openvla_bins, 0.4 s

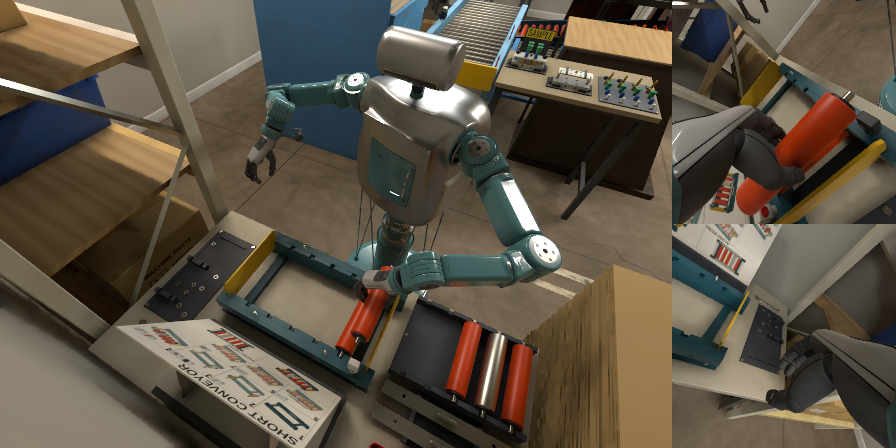R -237 -158 1065, -1 64 77, -77 49 -42, 34, tips 15 23 124, 21 71 125, 4 72 125. L 105 199 841, 3 74 67, 88 31 -37, 43, tips 16 -18 124, 20 -76 125, 3 -77 125. Base. Camera 941, 1 -65 -76

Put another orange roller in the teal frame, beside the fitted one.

128 128 128 128 128 128 90 128 128 128 128 128 128 128 128 128 66 132 165 136 119 136 75 127 128 128 128 128 128 128 128 128 128 128 128
